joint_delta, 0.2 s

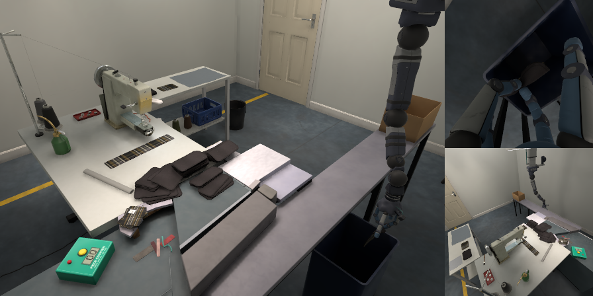R joints 23 8 43 0 -42 128, 279 -119 564, 14 -6 -99, -87 -48 -10, 1, tips 0 -5 145, 98 0 142, 0 12 144, -89 0 145. Torso joints 410. Base. Camera 993 -1114 1621, -81 24 -54, 29 96 -1

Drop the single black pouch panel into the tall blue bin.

R499510474501510498499t500518487i501500500m501475484r500500500
